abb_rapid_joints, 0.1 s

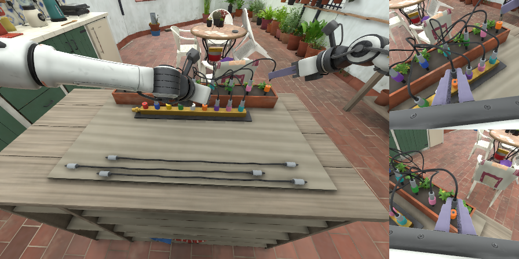R joints 107 55 -111 76 -66 31 -16, 715 -317 164, 73 36 -57, 44 -90 0, 13. L joints 106 20 -113 96 -132 40 76, 634 -40 121, 71 -40 -58, -49 -87 0, 13. Torso joints 322. Base. Head 0 46. Camera 151 0 433, 70 0 -72, 0 -100 0
T_ROB_R: MoveAbsJ [106.8,55.4,-111.5,75.9,-66.2,31.0,-15.6], vmax, fine, tool0;
T_ROB_R: g_MoveTo 13.1;
T_ROB_L: MoveAbsJ [106.0,19.5,-112.9,95.8,-132.3,40.4,75.7], vmax, fine, tool0;
T_ROB_L: g_MoveTo 13.5;
Set_torso [322.4];
Set_base [0.0,0.0,0.0];
Set_head [0.0,45.8];

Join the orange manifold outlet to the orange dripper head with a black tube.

T_ROB_R: MoveAbsJ [106.2,55.6,-111.1,75.7,-65.7,30.8,-16.2], vmax, fine, tool0;
T_ROB_R: g_MoveTo 0.0;
T_ROB_L: MoveAbsJ [105.6,19.7,-113.0,95.8,-132.8,40.2,75.8], vmax, fine, tool0;
T_ROB_L: g_MoveTo 0.0;
Set_base [-0.1,0.0,0.0];
Set_head [0.1,45.8];
